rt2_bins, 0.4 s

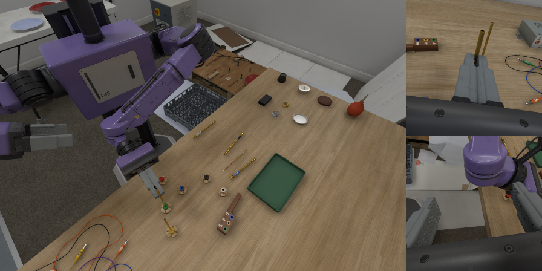R 362 -223 192, 11 88 -47, 90 11 41, 94. L 591 -104 103, 97 0 -25, 0 -100 0, 4. Camera 808 -123 572, -49 37 -79, 60 80 0

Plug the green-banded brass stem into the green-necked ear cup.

0 128 128 128 128 128 128 0 128 128 123 128 128 128 255
